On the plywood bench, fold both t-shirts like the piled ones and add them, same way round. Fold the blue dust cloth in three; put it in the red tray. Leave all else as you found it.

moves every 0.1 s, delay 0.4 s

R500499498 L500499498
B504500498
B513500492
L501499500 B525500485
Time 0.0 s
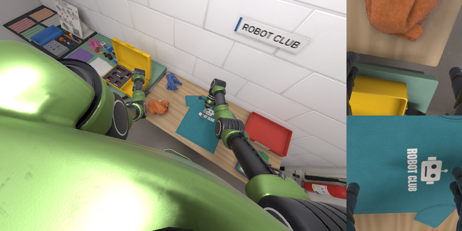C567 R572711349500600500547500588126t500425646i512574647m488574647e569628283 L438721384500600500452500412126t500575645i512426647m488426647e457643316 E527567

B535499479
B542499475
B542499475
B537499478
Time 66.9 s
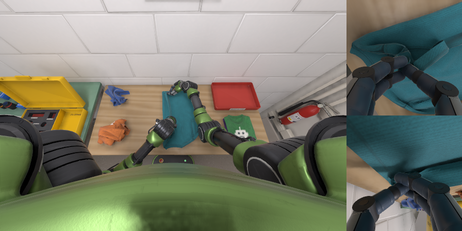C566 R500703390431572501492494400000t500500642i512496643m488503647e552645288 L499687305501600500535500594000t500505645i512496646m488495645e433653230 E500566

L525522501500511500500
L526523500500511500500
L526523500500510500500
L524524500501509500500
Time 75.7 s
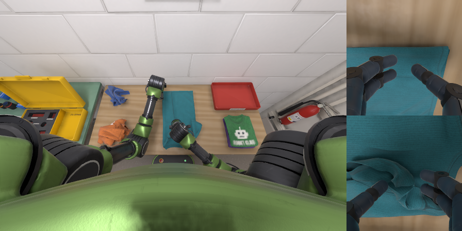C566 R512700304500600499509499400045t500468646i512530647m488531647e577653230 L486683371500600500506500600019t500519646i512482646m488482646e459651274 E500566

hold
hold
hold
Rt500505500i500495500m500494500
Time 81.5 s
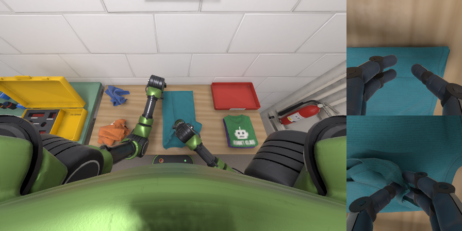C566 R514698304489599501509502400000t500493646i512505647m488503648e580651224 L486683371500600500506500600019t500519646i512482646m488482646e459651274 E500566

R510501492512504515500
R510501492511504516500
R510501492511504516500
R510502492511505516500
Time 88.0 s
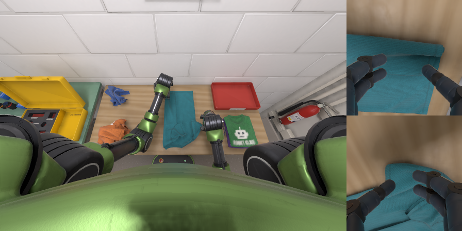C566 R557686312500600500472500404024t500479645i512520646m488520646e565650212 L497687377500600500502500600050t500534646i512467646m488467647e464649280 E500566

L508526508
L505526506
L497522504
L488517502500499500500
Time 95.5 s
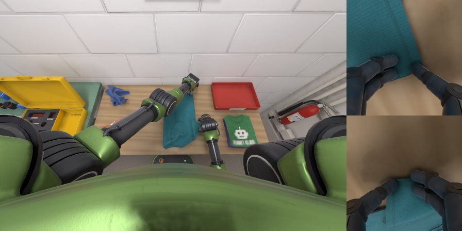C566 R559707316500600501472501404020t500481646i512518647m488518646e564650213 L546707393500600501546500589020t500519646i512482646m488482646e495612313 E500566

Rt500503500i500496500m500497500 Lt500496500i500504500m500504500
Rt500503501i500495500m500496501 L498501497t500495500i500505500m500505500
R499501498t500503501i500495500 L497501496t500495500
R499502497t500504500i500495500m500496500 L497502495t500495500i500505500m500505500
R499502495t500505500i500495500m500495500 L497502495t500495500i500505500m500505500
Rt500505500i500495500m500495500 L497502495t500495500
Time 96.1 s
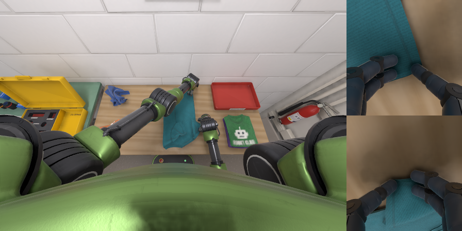C566 R559707316500600501472501404016t500482645i512515647m488516646e564650213 L546707393500600501546500589015t500516646i512484646m488484646e495612313 E500566

R499501496t500504500i500495500m500496500 Lt500495500i500505500m500505500
R499502496t500505500i500495500m500496500 L497502495t500495500i500505500m500505500
R499502496t500505500i500495500m500496500 Lt500494500
Rt500505500i500495500m500496500 Lt500494500i500505500m500505500
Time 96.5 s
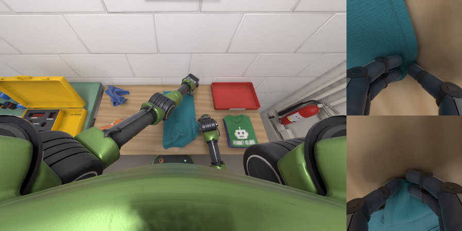C566 R558707315500600501472501404006t500487645i512510647m488511646e564650212 L546707392500600501546499589004t500510646i512489646m488489646e493617310 E500566

Rt500501500i500494500m500496500 Lt500499499i500506500m500506500
R499502498m500495500 Lm500506499
Rt500501499m500494500 Lt500496498i500503499
Lt500483493i500510495m500510495
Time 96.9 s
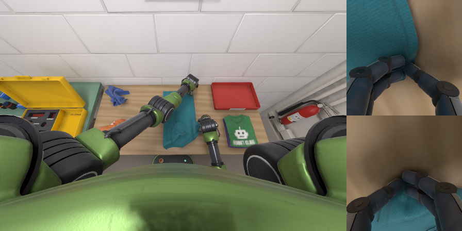C566 R558707315500600501472501404000t500490646i512506647m488508646e564650212 L546707391500600501546499589000t500508647i512492647m488492647e492619309 E500566

Rt500509496i500492496m500495497 Lt500472485i500519490m500518490
Rt500521490i500483491m500486493 Lt500465477i500526485m500524485
Rt500531482i500475485m500478487 Li500526485
Rt500533479i500473483m500476485
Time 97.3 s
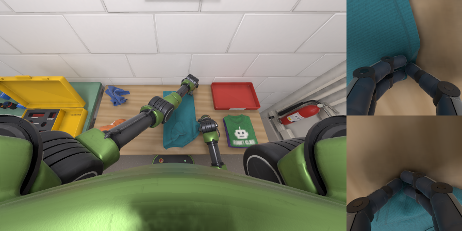C566 R558707315500600501472501404000t500488646i512504648m488505647e565649212 L546707391500600501546499589000t500508647i512494647m488495647e492620309 E500566

Rt500529481i500479487 L498502497t500471479m500517489
Rm500477486
Rt500527482
Lt500471480m500517490
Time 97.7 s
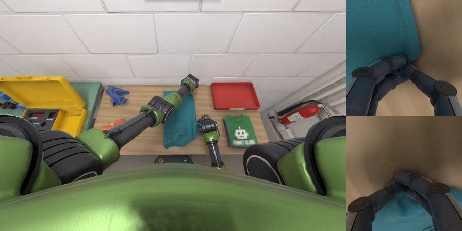C566 R558707314500600501472501404000t500494644i512496645m488504646e565649212 L545707391500600501546499589000t500503645i512494647m488501644e492620308 E500566

R500499497
R504495495500500502500 L498500498
R509488491499500503500 L498498498499499500500
R512478488499500505500 L498495498499498499500
R512470485499499505500 L497492498499497497500
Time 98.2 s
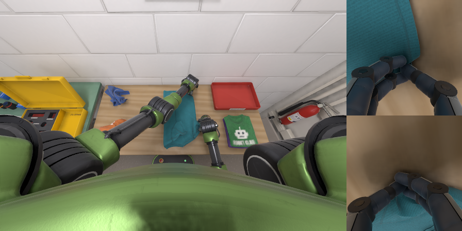C566 R558707314500600501472501404000t500494644i512496645m488504646e565649211 L545707391500600501546499589000t500503645i512494647m488501644e492620308 E500566

R506465485t500525484 L496488499499496495500
R498464485501499501500 L494486499499495494500
R486465488502499498500 L492486499499494492500
R477468490502499496500 L490487499500494491500
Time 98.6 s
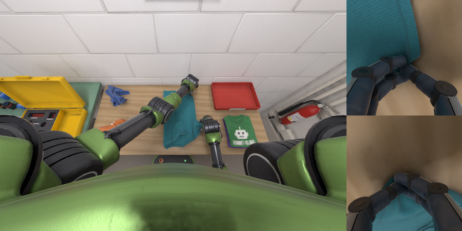C566 R561703311496600500472499404000t500496643i512495644m488504646e561648207 L545706390500600500545500589000t500503644i512494647m488501644e490622307 E500566

R470472493503499495500 L487488498500494490500
R466475495503499494500 L485488499499493489500
R463479496503498494500 L482489499498492487500
R461482497502497493500 L480490499498491487500
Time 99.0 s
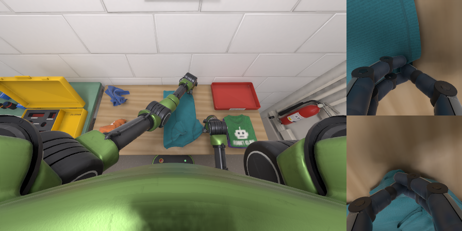C566 R561693307494600501473499404000t500496643i512495644m488504646e561647204 L544703390506600499540498592000t500503644i512494647m488501644e487626305 E500566

R460486497502497493500 L478492499498490486500
R460489497502497493500 L478493499497490486500
R461494497502496493500 L478496499496489486500
R461499498502496493500 L479498499496490486500
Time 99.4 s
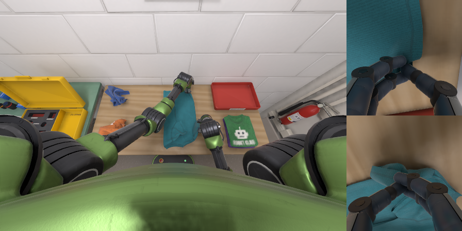C566 R551684306501600504475504403000t500496643i512494644m488504646e573647207 L540699390518598499533495594000t500503644i512494647m488501644e481633300 E500566

R463506498502496493500 L481502499496490486500
R464513498502496493500 L482504499496490485500
R465520497502495493500 L484507499495491485500
R466524498502495493500 L484508499495491486500
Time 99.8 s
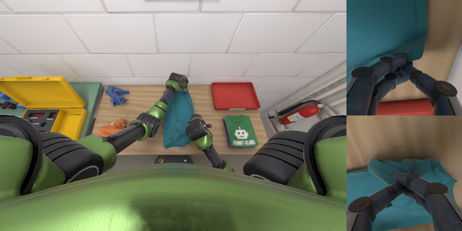C566 R538680306509599506479508403000t500496643i512494644m488504646e580650219 L533697390534594499521494598000t500503644i512494647m488501644e473638296 E500566

R467527498502494493500 L484509500495492486500
R469528498502494492500 L485510499495492486500
R471530498501494492500 L485512499495493487500
R474530498501495492500 L487511499495494488500
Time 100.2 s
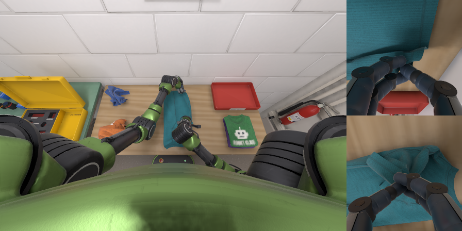C566 R527684306517598509485512402000t500496643i512494644m488504646e579653230 L528698390549587498509497600000t500503644i512494647m488501644e468642293 E500566

R480526498501496494500 L490509499497495491500
R486519498501497496500 L493507499498497493500
R493511499 L496504499499498496500
R497505499500499499500
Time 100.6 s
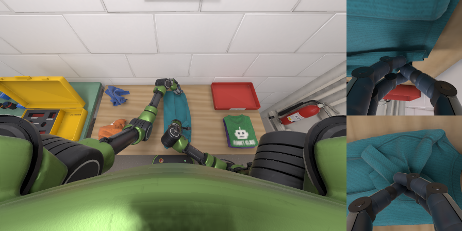C566 R517693306526596513492515401000t500496643i512494644m488504646e574654236 L523701390562578498499503600000t500503644i512494647m488501644e464643292 E500566

L500500499
R500500499
hold
hold
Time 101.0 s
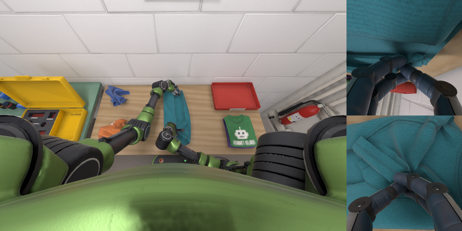C566 R511700305531594514497516401000t500496643i512494644m488504646e570655240 L521704391569572498496506600000t500503644i512494647m488501644e462643292 E500566

hold
hold
L501499498
hold
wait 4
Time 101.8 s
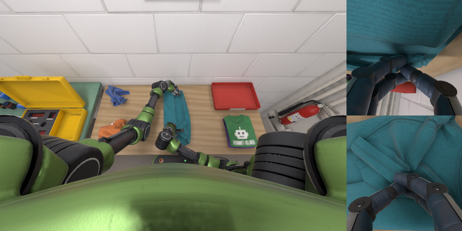C566 R511701305531594514498516401000t500496643i512494644m488504646e570655240 L521704391569572499495507600000t500503644i512494647m488501644e462643292 E500566

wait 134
Rt500519487i500485490m500482490
Ri500485490m500482490
hold
R497499500500499501500m500482489
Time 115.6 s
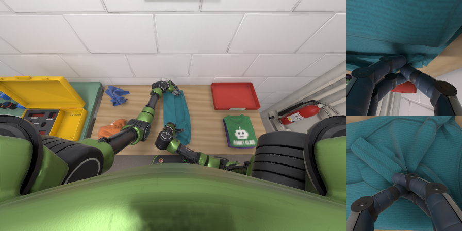C566 R511701305531594514498516401000t500501640i512492643m488499644e570655240 L521704390569572499495507600000t500503644i512494647m488501644e462643292 E500566

R494498500500499503500t500519487
R488497501500498505500
R484496502500497507500
R483496502500497507500
R486497502500497506500
R491498501t500517489i500491492m500484490
Rt500512492i500495495m500489493
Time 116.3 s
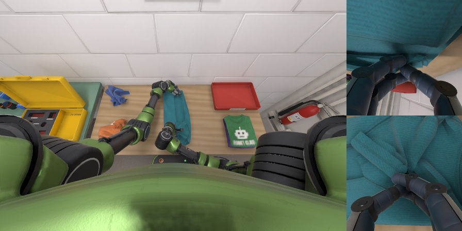C566 R509700306528595515498516401000t500501640i512492643m488499644e569655240 L521704390569572499495507600000t500503644i512494647m488501644e462643292 E500566

R498499499500500501500t500507496i500499498m500493496
Rt500502499i500502501m500497499
Rt500496502i500507503m500501501
Rt500492503i500509505m500503502
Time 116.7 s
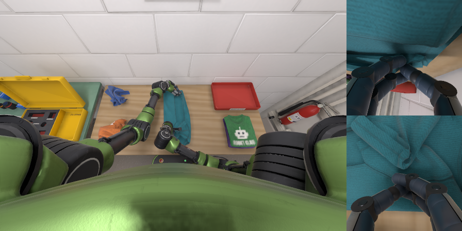C566 R504699307521596515500516401000t500501640i512493642m488499644e569655240 L521704390569572499495507600000t500503644i512494647m488501644e462643292 E500566

Ri500508504m500503501 Lt500473481i500524486m500516490
Rt500493502i500508504 Lt500485490i500514492m500506496
Lt500506499i500496498m500489501
Rt500493502i500509504 Lt500518502i500487500m500481503
Rt500493502 Lt500520502i500486500m500482502
Rt500492502i500510504 Lt500516502i500488501m500487502
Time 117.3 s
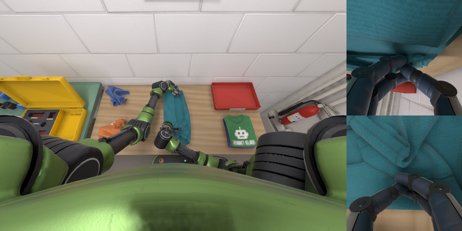C566 R504699307521597515500516401000t500499641i512496643m488503646e568655240 L521704390569572499495507600000t500503644i512494647m488501644e462644292 E500566

Rm500503501 Lt500506500i500495500
Ri500511504 Lt500501500
Rt500492502 Lt500498500
Li500501500
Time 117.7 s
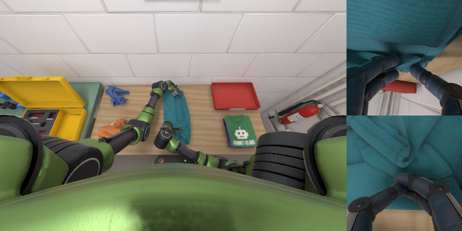C566 R504699307521597515500516401000t500498640i512496643m488503646e568655240 L521704390569572499495507600022t500521645i512481646m488482646e462644292 E500566

Ri500512505 Lt500499500
hold
Rm500499500
Rt500488504i500515506m500501501
hold
Rt500488504m500500501 L496494499500500502500
Rt500488504m500499500 L490487499500500504500
L479479498500500508500
Rt500488504 L470474496500500511500
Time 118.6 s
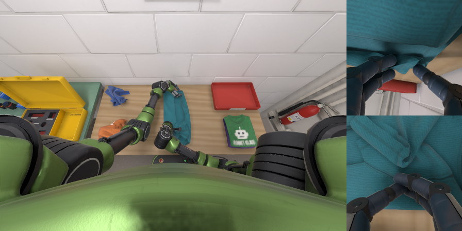C566 R504699307521597515500516401000t500495640i512495642m488506647e568655240 L521704390569572499495507600024t500521645i512480646m488480647e462644292 E500566

Rt500490501i500508503m500496498 L462472494500500514500
Rt500509494i500490495m500487493 L458473492500500515500
Rt500523487i500479488m500479488 L456475489499499515500
Rt500526486i500477487m500480488 L455476488499499515500
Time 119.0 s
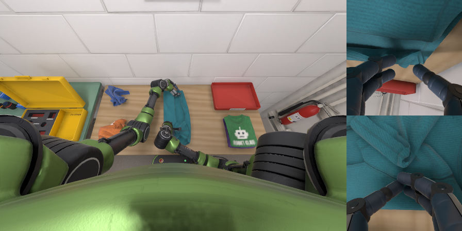C566 R504699307521597515500516401003t500485643i512506647m488505647e568655240 L516699390564577499495506600024t500521645i512480646m488480647e460645290 E500566

Rt500517491i500485491m500485491 L454479486498498515500
Rt500508497i500492496m500491495 L454481485498498516500
Rt500502500i500497499m500496498 L454484483498497516500
Rt500497502i500502501m500501500 L454487481498496515500
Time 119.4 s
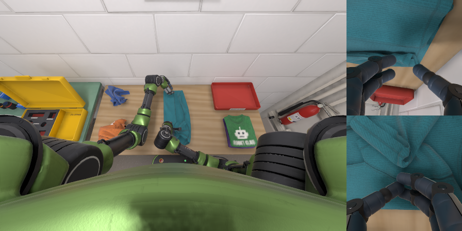C566 R504699307521597515500516401000t500495637i512497642m488495642e568655240 L501691388550586499493505600024t500521645i512480646m488480647e458647286 E500566

Rt500491504i500506503m500505503 L454489480498495515500
Rt500488505i500508504m500507504 L454492480498495515500
Rt500489504m500506503 L460494482498496513500
Rt500496502i500502501m500503501 L468497485499497510500
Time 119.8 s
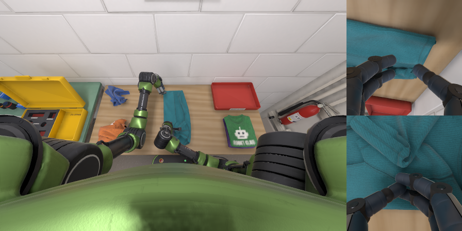C566 R504699307521597515500516401000t500494638i512497643m488496643e568655240 L487686384536593500489505599024t500521645i512480646m488480647e456648283 E500566

Rt500513495i500490495m500491495 L480498490499498507500
Rt500525488i500481489m500482489 L490499494
Rt500526486i500479488m500480488
Rt500515492i500487492m500487492
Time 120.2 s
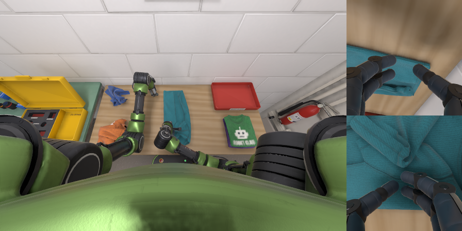C566 R504699307521597515500516401003t500483643i512504647m488502646e569655241 L473683378522598500483504598024t500521645i512480646m488480647e454650278 E500566

Rt500506497i500493496m500493496
Rt500501500i500498499m500498499
R501498499t500498501i500501500m500501500 L502499500t500506500i500493500m500494500
R501495499499500501500t500492502i500510502m500509502 L509500501501502501500t500511500i500489500m500489500
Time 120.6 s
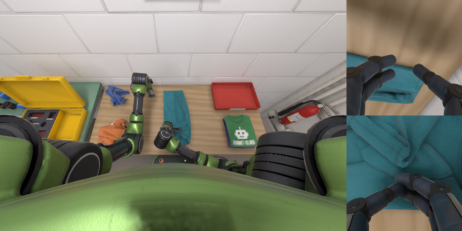C566 R504699307521597515500516401000t500495638i512496642m488496643e568655240 L468683376517599499482504598024t500521645i512480646m488480647e453651276 E500566

R502491500t500482504i500523504m500522504 L518500503501504502500
R503487502498500502500t500478505i500529504m500523503 L529501504501507503500m500494500
R505485503498500503500m500522502 L537501506502509504500t500502500
R508484504497500504500t500492502i500511501 L542502506502510504500
R510486505497500505500t500498501i500504500 L543502507502510503500
R512488506496500505500m500502500 L543502506501509503500
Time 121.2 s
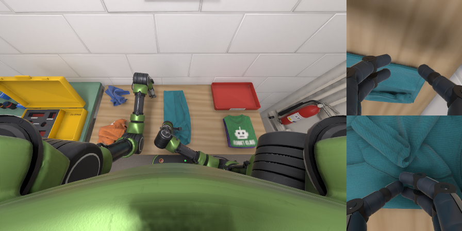C566 R504698307520597515500515401011t500483642i512511646m488510646e569655240 L472683377516599500484503599043t500531645i512471646m488471647e455651278 E500566

R515491508496501506500t500501501i500500499 L543502506501509502500
R520493510496501506500 L543502507501509502500
R524494512496501507500i500499500 L542503507501509502500
R528495514495502508500t500501500i500499500 L542503507501509501500
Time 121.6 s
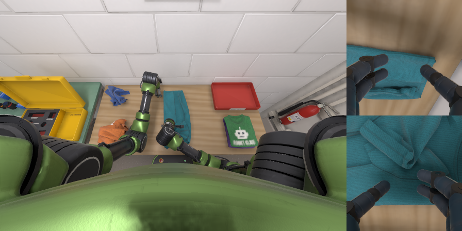C566 R506693308516598512500512401038t500471645i512527648m488526647e569655239 L483684379512599500494501600045t500532645i512470646m488470647e458649280 E500566

R531495515495502509500t500502500m500499500 L542504507501509501500
R532496516496502509500 L543504507501508501500
R530496515497501509500t500501500 L542505506501508501500
R527498514498501509500 L542506505501508500500
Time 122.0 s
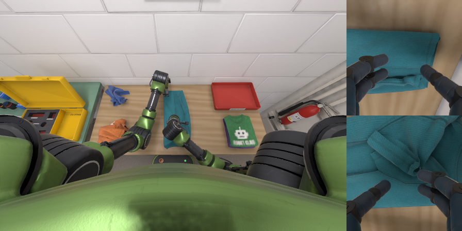C566 R513691312508599506498506400037t500472646i512527647m488526647e572654234 L499685381509600499505500600045t500532645i512469646m488470647e465646285 E500566

R522500512499501509500 L541509504501508500500
R517505510499500509500 L539513503501507500500
R513508508500500509500 L536516502501506500500
R509509506500500508500 L529516501501505499500
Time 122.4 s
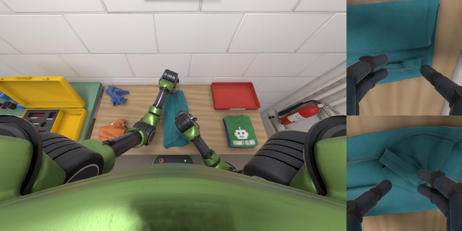C566 R522690316499600501496501400035t500474645i512526647m488526647e571654230 L511687383507600499514500599045t500532645i512469646m488470647e469644288 E500566

R506507504501501506500 L520512500501504499500
L511507499
hold
hold
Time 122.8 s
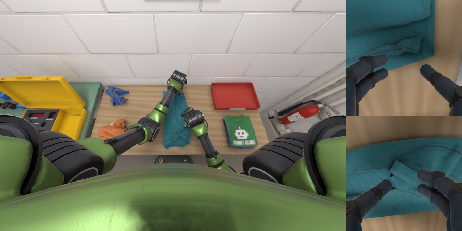C566 R529691320487599500495499400035t500474645i512526647m488526647e568653225 L526692385507600499523499597045t500532645i512469646m488470647e476640293 E500566

hold
hold
hold
hold
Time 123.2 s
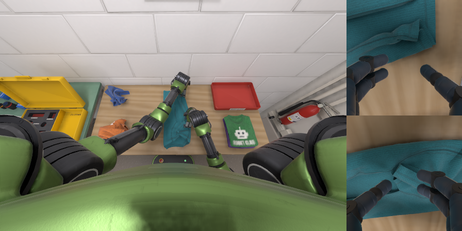C566 R530693321483599500495499400035t500474645i512526647m488526647e568653224 L530694385507600500526498597045t500532645i512469646m488470647e477639293 E500566

hold
L499499500
hold
hold
L499499499
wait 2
R500500499 L499504498500499501500
R500501499500499500500 L499510497500498501500
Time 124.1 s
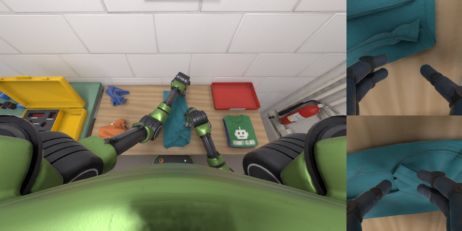C566 R530693321483599501495500400035t500474645i512526647m488526647e568653224 L530694385507600500526498597045t500532645i512469646m488470647e477639293 E500566

R500502499 L500517495500497502500
R500503500 L498521494500496503500
R501504500 L493521494500495503500
R501505499 L487517496500495502500
R501505499 L479511498500495501500
R500505499 L474505499
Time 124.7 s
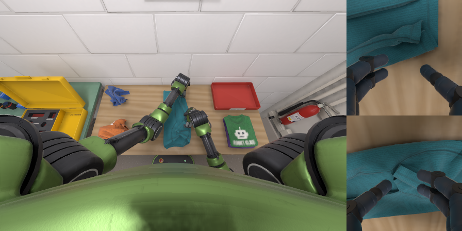C566 R530693321483598500495500400035t500474645i512526647m488526647e568653223 L530698384506600500523499597045t500532645i512469646m488470647e478639293 E500566

L471501500500498500500
R500503499 L470500500500498500500
R500502499 L471498501500498500500
R500503500 L470498501
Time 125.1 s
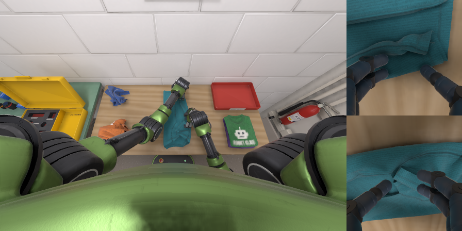C566 R530695321483598500495499400035t500474645i512526647m488526647e568653223 L526703383504600500518499598045t500532645i512469646m488470647e476640292 E500566

R500503500 L471496500500498500500
R500504500 L472494500500497500500
R500504499 L476488499500496500500
R500505499 L479482499500496500500
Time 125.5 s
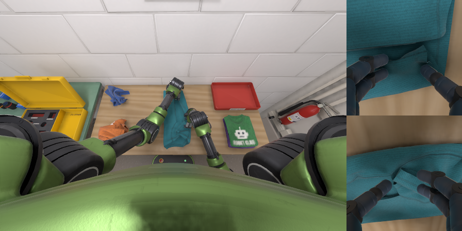C566 R530696321483599500496499400035t500474645i512526647m488526647e568653223 L517704384504600500516499599045t500532645i512469646m488470647e472643290 E500566

R500505499 L483477499500496500500
R500505499 L484476498500496501500
R500505499 L482477498499495501500
R499505499 L479480498499495501500
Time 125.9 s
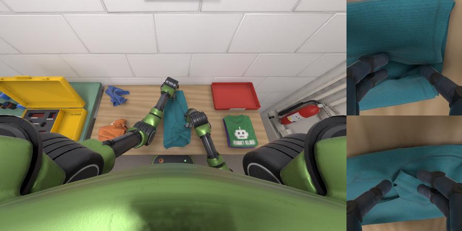C566 R531697322483599500496499400035t500474645i512526647m488526647e568653223 L508702384504600500513500599045t500532645i512469646m488470647e468645287 E500566

R499505499 L476483498500494500500
R499504499 L474485497500494500500
R500504499 L473487496500494501500
R500504499 L473489496500494501500
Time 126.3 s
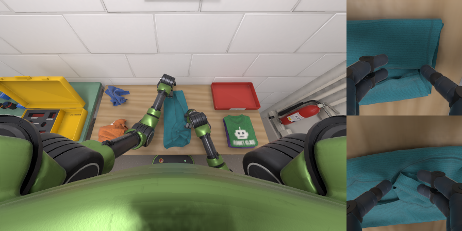C566 R531699322483598500496499400035t500474645i512526647m488526647e568653223 L502695384503600500508499600045t500532645i512469646m488470647e466646286 E500566

R500504499 L473490496500493501500
R500504499 L473491495500493501500
R500503499 L472492495499493501500
R500503499 L472494494499493502500
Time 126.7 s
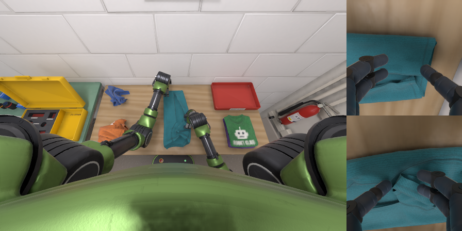C566 R531701322483599500495499400035t500474645i512526647m488526647e568653223 L494690383503600500501500600045t500532645i512469646m488470647e463647285 E500566

L472495494499493502500
R500502500 L472496495500494502500
R500502500 L476497495500495501500
L482498496500496501500
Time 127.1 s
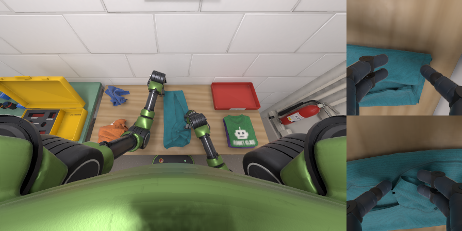C566 R531702321483599500496499400035t500474645i512526647m488526647e568653222 L485687382502600500494500600045t500532645i512469646m488470647e461648283 E500566

R499501499 L489499497
hold
hold
hold
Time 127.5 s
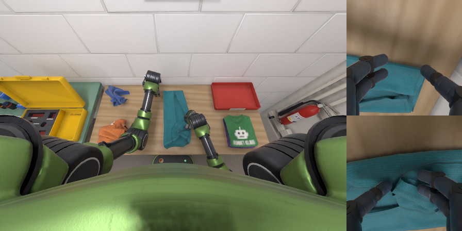C566 R531703322483599500495499400035t500474645i512526647m488526647e568653222 L476686381500600500486500599045t500532645i512469646m488470647e458649282 E500566

hold
Rt500505500i500494500m500494500
hold
Rt500505500i500494500m500494500
Rt500505500i500494500m500494500
